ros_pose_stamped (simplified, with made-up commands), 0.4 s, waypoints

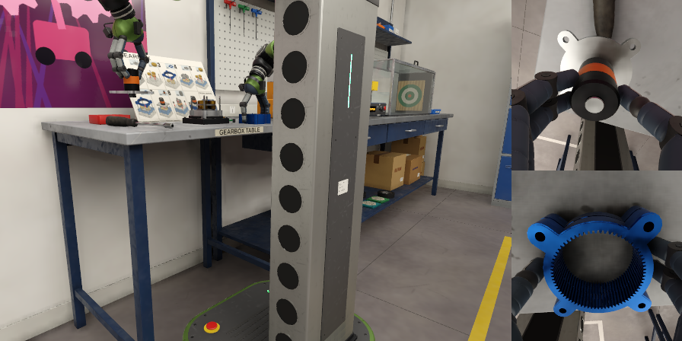R 306 -211 870, 0 0 -100, 3 -100 0, 90, tips 0 -54 145, 12 53 146, -12 53 147. L 376 225 1002, 0 0 -100, 28 -96 0, 32, tips 0 25 144, 12 -24 146, -12 -25 146. Base. Camera -528 671 918, 67 -72 -20, -73 -68 1
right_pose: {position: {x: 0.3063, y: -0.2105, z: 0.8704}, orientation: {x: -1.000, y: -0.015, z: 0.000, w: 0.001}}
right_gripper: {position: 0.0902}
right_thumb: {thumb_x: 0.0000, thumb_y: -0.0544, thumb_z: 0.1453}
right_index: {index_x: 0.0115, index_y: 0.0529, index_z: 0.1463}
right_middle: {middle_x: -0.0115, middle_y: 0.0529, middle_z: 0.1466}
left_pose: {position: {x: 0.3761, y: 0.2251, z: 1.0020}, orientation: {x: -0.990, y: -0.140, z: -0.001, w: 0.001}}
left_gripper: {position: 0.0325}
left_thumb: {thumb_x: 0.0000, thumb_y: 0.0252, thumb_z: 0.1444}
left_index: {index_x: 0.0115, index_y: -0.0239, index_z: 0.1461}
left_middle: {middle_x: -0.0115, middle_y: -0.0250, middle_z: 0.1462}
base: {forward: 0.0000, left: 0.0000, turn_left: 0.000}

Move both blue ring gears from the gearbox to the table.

right_pose: {position: {x: 0.3065, y: -0.2110, z: 0.9064}, orientation: {x: -1.000, y: -0.015, z: 0.000, w: 0.001}}
right_gripper: {position: 0.0911}
right_thumb: {thumb_x: 0.0000, thumb_y: -0.0545, thumb_z: 0.1453}
right_index: {index_x: 0.0115, index_y: 0.0534, index_z: 0.1463}
right_middle: {middle_x: -0.0115, middle_y: 0.0535, middle_z: 0.1465}
left_pose: {position: {x: 0.3760, y: 0.2250, z: 1.0036}, orientation: {x: -0.990, y: -0.140, z: -0.002, w: 0.001}}
left_gripper: {position: 0.0180}
left_thumb: {thumb_x: 0.0000, thumb_y: -0.0016, thumb_z: 0.1338}
left_index: {index_x: 0.0115, index_y: -0.0001, index_z: 0.1362}
left_middle: {middle_x: -0.0115, middle_y: -0.0002, middle_z: 0.1363}
base: {forward: 0.0000, left: 0.0001, turn_left: 0.000}
